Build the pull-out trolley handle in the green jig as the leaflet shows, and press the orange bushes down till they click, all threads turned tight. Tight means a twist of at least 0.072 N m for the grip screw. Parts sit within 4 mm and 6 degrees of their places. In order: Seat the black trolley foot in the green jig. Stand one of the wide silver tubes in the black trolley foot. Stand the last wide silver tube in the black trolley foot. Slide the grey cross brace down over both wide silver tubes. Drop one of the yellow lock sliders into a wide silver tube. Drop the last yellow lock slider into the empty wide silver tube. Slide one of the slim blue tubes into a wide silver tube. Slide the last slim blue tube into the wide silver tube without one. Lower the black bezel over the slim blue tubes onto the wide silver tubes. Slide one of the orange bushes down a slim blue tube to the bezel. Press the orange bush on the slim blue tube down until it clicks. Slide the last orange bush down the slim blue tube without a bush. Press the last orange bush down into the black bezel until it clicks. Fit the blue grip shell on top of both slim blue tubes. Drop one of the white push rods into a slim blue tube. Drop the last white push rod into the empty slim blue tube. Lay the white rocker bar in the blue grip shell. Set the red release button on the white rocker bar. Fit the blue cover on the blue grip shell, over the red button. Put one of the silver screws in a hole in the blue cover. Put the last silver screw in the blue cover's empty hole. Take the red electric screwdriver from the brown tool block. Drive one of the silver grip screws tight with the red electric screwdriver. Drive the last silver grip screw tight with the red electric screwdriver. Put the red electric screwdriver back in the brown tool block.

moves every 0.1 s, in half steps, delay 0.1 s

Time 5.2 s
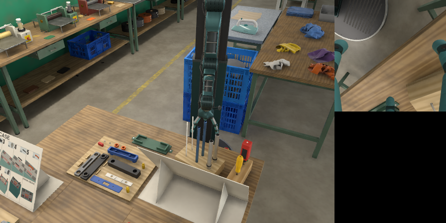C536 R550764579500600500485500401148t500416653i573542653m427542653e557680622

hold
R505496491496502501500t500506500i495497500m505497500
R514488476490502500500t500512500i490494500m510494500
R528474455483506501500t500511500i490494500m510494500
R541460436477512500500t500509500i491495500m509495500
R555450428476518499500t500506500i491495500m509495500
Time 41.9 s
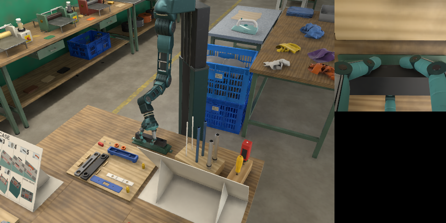C536 R466775562493598483445511583045t500473652i523513651m467519653e488719647

R498504502
R500504502502498502500
R500504502508498497500
R498504498513500494500
R498504498513502494500
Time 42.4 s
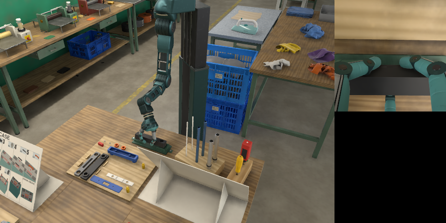C536 R466777563494599486445508583045t500473652i523513651m467519653e487719646

R500504498511500495500
R500506500509500495500
R500508498508500497500
R500512498
R500512496502500500500
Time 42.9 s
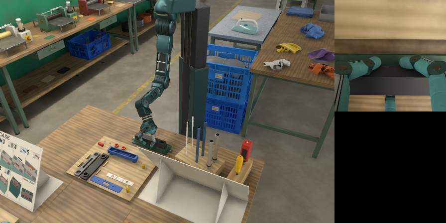C536 R465779562498600495445503584045t500473652i523513651m467519653e485718640

R500512498
R500510500
R500510502
hold
hold
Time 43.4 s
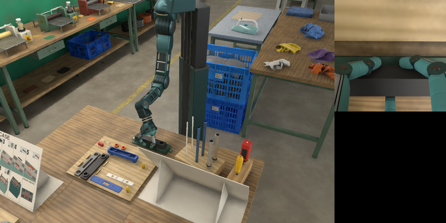C536 R465780562498600495445503584044t500473651i523513650m467519653e484717639

R500504500
R502502498
R502500500
hold
R502502502
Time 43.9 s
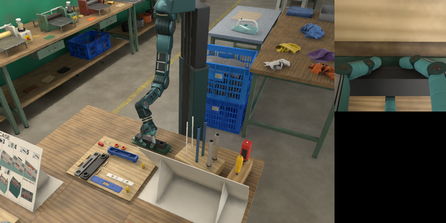C536 R465780562498600495445502584045t500473652i523513651m467519653e484717639

R502502504
hold
R500502504
R498502502
R496502500
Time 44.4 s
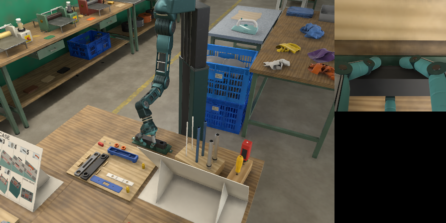C536 R466780562498600495445502584045t500473652i523513651m467519653e484718639

R496502498
R498502496
hold
R500502496
R500504498500500500500
R500508498
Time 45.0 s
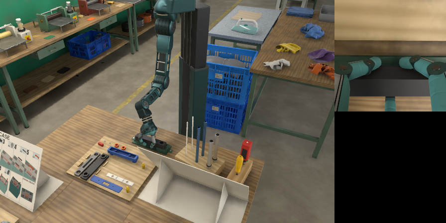C536 R465780562498600496445502584044t500473652i523513651m466519653e484718639

R500508500
hold
hold
Rt500504499i497498500
R500498498t500503499i498499500
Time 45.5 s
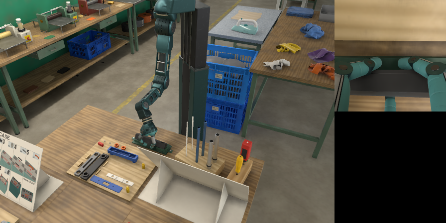C536 R465782562498600496445502584038t500474651i521512650m472516652e484718639

Rt500498500i503502501m505497499
Rt500487501i512507502m493504501
Rt500481502i518510502m488507501
Rm487508500
Rm492505500
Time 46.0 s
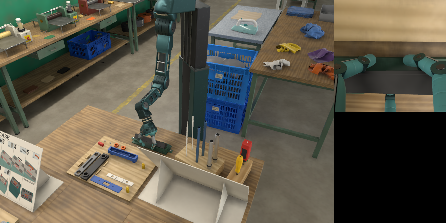C536 R465781562498600496445502584059t500461652i532519652m467519652e484718639

Rt500497500i504502500
hold
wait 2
R500498500496498502500t500498499i502501500m498501500
R500496500489498507500t500498499
R502494502481498510500t500498500
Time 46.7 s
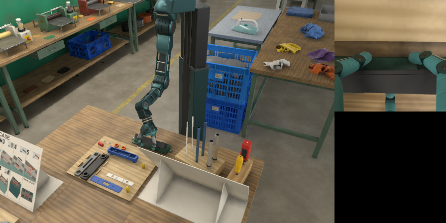C536 R465781562497600495445503583072t500455652i538522652m461522652e484718639

R502490504477496513500
R502490504474496515500
R502490504472496518500
R505492505470496520500
R505490505470496518500
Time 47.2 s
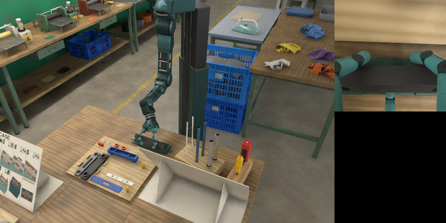C536 R465779562486596475442513580075t500453652i540523652m460523652e490720651

R505492507470496518500
R503492508472496518500
R505494509474496517500
R505494507476496515500
R505498507479498513500
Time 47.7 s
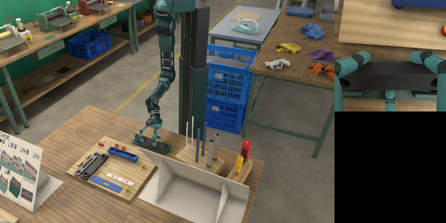C536 R466776563473583451436522573075t500453652i540523652m460523652e495719664

R503498506485498508500
R500500502493498505500
R498500500
hold
hold
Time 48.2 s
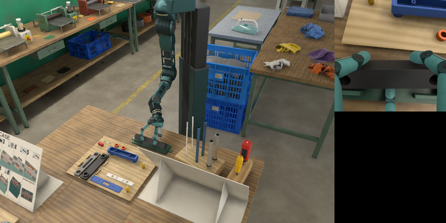C536 R467776564468575442433526570075t500453652i540523652m460523652e497719669

Rt500506500i495497500m505497500
Rt500511500i491495500m510494500
Rt500512500i490494500m510494500
Rt500512500i490494500m510494500
Rt500502500i498499500m502499500
Rt500503498i495497498m507496497
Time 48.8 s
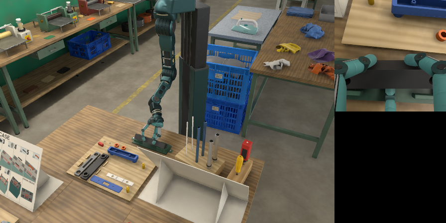C536 R467776564468575442433526570054t500466653i530517652m468518653e497719669

Rt500505497i492495496m512493495
Rt500506498m512493496
Rt500507498i491495497m513492496
Ri492496498
Rm512493497
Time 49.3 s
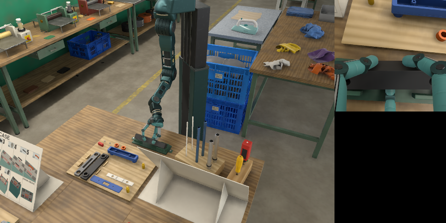C536 R467776564468575442433526570050t500468651i528516651m469518652e497719669

hold
Rt500505499i492497498
R502498500502500498500i493497498
R502496500507502495500i493498498m513492496
R500494498515502490500i493498499
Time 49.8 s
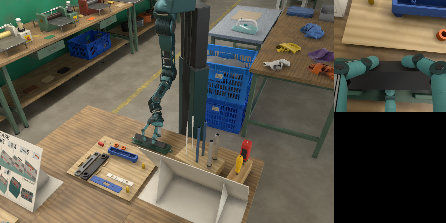C536 R467775564469576443433526570048t500470651i526515651m468518653e497719669

R500490498521502487500t500505499i493496498
R500486498524504485500
R500484498528506482500
R498486498530506482500t500505498
R498490498532506482500
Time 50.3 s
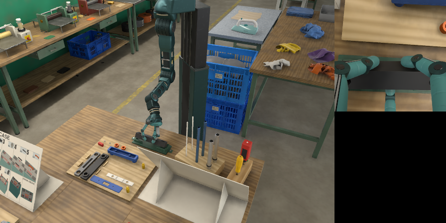C536 R467773564478589461439519577048t500470652i526515651m468518653e495719663

R498496500532504480500
R498500498532504480500
R498502500530504480500
R500502498528504482500
R500502500524504485500
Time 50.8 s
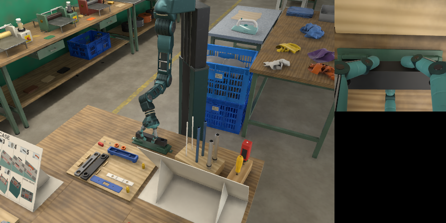C536 R467773565493599487444507583048t500470651i526515651m468518653e489719648

R500502500519504490500
R500500500513502492500
R500500500
hold
hold
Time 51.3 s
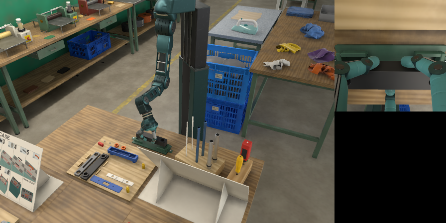C536 R467774565500600500446500584048t500470651i526515651m468518653e485718640

hold
R500500498504500498500
R500502498509500493500
R498502496515500488500
R498504498518500486500
R498502496519500488500
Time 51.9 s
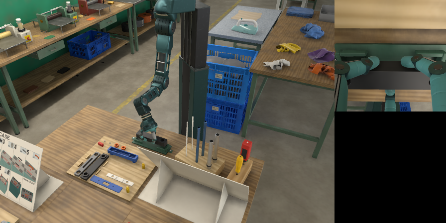C536 R467774565505600506446498584048t500470651i526515651m468518653e483717636

R500502498515500490500
R500506500
R500510500504500498500
R500510502
R500508500
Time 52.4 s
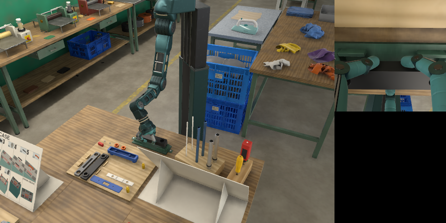C536 R467776565512598516445493583048t500470651i526515651m468518653e479714630

R498508500
R496506500500500502500
R496502502
R498502502500500504500
R498502502495500507500
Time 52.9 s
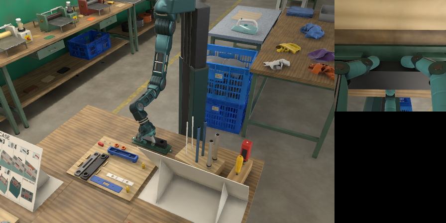C536 R467778565511598517445492583048t500470651i526515651m468518653e479714629

R500502500489500507500
R500502500485500508500
R500500500485500508500
R502504502487500508500
R502506504489500507500
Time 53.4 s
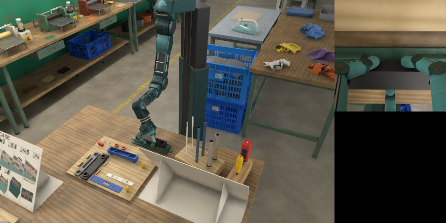C536 R466778565505600508446496584047t500470651i526515651m468519653e482716635

R502504502493500505500
hold
R500498500
hold
hold
R500504500
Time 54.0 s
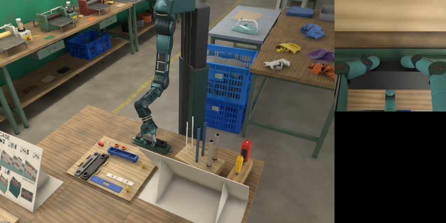C536 R467779565501600502446499584047t500470651i526515651m468519653e484717639

R502510500
R502512500
R500510500
R500506500
hold
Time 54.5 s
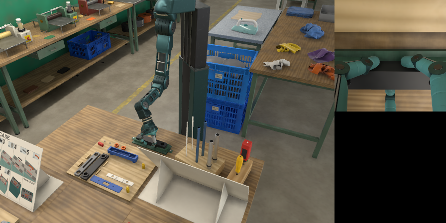C536 R467782565502600502446499584047t500470651i526515651m468519653e484717639

hold
Rt500503499i495497498m512493496
Rt500496500i502501500m505497498
Rt500488501i510506501m497502500
Rt500487501i512507501m494503500
Rt500489501i512507501m494504500
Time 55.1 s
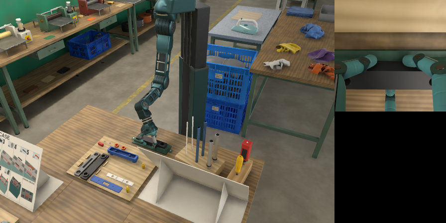C536 R467782565502600502446499584058t500463652i531518652m466519652e484717638

Rt500495500i506503500
Rt500499500i502501500m498501500
hold
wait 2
R500482502t500505500i495497500m505497500
R500458500t500511500i491495500m510494500
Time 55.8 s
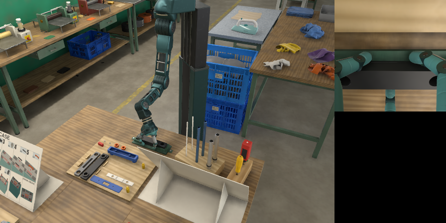C536 R467782565502600502446499584072t500456652i539522652m462522652e484717638

R502428500500502500500t500511500i490494500m510494500
R506408499t500511500i490494500m510494500
R514396498500504500500t500510500i490494500m509495500
R521394493t500503499i497498499m504498499
R531394488t500501500i499500500m501499500
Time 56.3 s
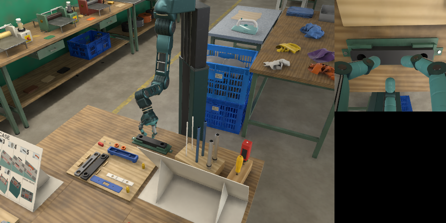C536 R469760565501600501448500585039t500473652i524514652m476514652e484717639

R538396485i499500500m501500500
R546400480t500504500i495497499m505497499
R549402476500498500500t500501500i499499500m501499500
R555408471500496500500i499500500m501500500
R558412467500494500500t500503499i496498499m504497499
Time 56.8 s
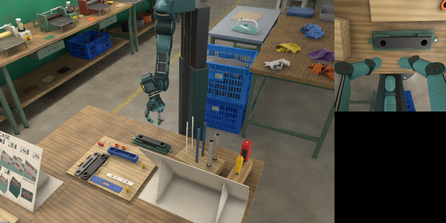C536 R480734560501600501447500585034t500474652i522513652m479512652e484715628

R564418462500494500500t500500501i500500501m500500501
R567422458500494500500t500503499i496498499m504498499
R573430455500494500500t500500501i501501501m498501501
R577434452500494500500
R583442450500494500500t500499501
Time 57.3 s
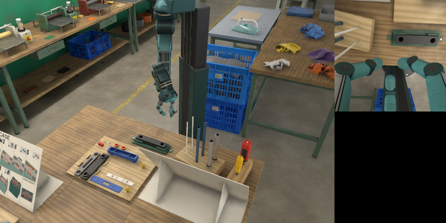C536 R497714550500600501443499582030t500476652i520512652m480511652e489706610

R584450447500494500500
R588460447498494498500
R590466447498494498500
R594474446
R596480446498496500500
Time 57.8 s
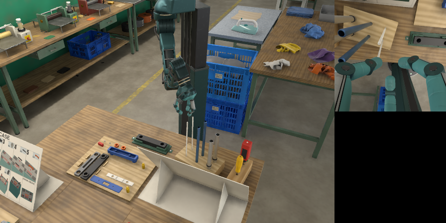C536 R520703536500600501439499579032t500476653i521512652m479512653e500694596

R598492448498496500500
R599504450498496500500
R597520454498496500500
R593532456
R578548464496498498500
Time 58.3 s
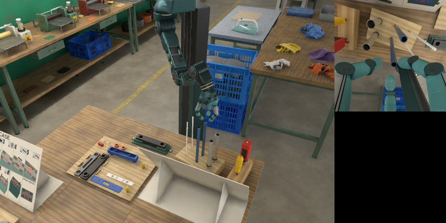C536 R545703523499600502436498577032t500475653i521512652m479512653e515681589

R559558473
R534554484
R515542490498502498500
R504532498
R502526500498502500500
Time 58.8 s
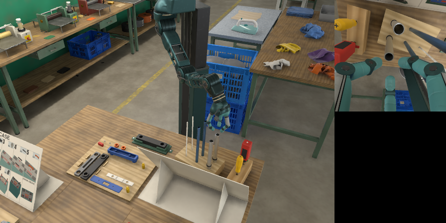C536 R557715518500600501436499577032t500475653i521512652m479512653e521678589

R502514500498502500500
hold
hold
hold
R498520496
R497540492
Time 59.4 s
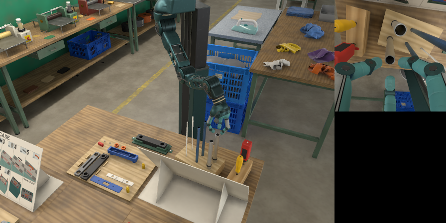C536 R557718518500600500437500577032t500475653i521512652m479512653e521679590

R497562494
R500572496
R500580500
R500578500
R500572502
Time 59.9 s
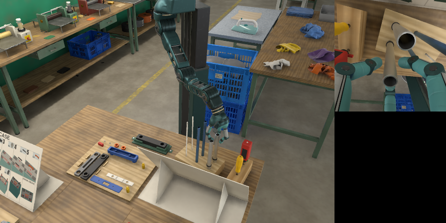C536 R557733516500600500437500578032t500475653i521512652m479512653e520681591

R500562502
R500544500
R500530500
R500518498
R500512500
